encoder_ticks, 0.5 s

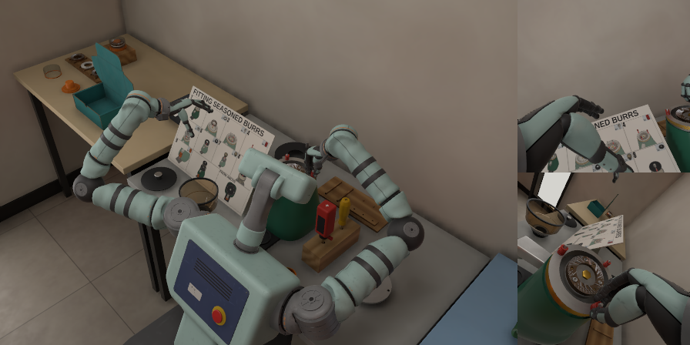R joints 126 40 -52 92 128 -94 39, 506 85 225, 1 0 -100, 25 97 0, 8, tips 13 28 105, 20 49 105, 6 50 106. L joints -48 67 126 120 151 -83 59, 332 398 332, 42 -45 -78, -91 -21 -37, 81, tips 13 10 103, 18 -89 104, 3 -89 105. Torso joints 49. Base. Camera -394 -603 1193, 53 54 -66, 72 -69 1
3480,2500,1455,3097,3505,977,2489,8,13,28,105,20,49,105,6,50,106,1503,2808,3486,3416,3770,1108,2722,81,13,10,103,18,-89,104,3,-89,105,49,0,0,2048

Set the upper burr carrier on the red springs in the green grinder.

3480,2500,1455,3097,3505,977,2489,20,13,23,105,20,56,105,6,56,106,1503,2808,3486,3416,3771,1108,2722,81,13,10,103,18,-89,104,3,-89,105,49,0,0,2048
